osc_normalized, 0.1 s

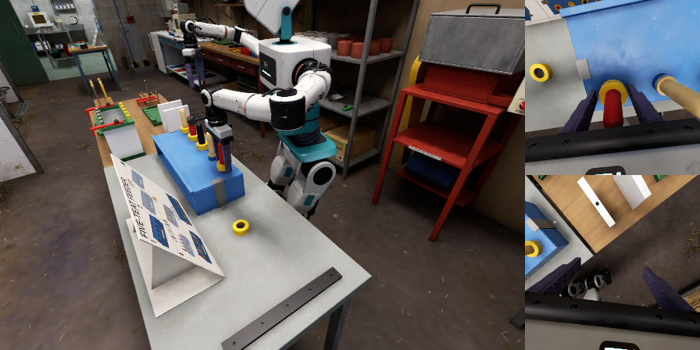R 400 -440 275, 0 0 -100, -50 -87 0, 128. L 396 213 129, 0 0 -100, 25 -97 0, 65. Base. Camera 483 1038 643, -22 -79 -57, -95 30 -4

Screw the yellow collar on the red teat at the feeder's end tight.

[0.000, 0.000, 0.000, 0.000, 0.000, 0.000, -1.00, 0.000, 0.000, 0.000, -0.001, 0.000, 0.325, -0.02, 0.000, 0.000, 0.000]
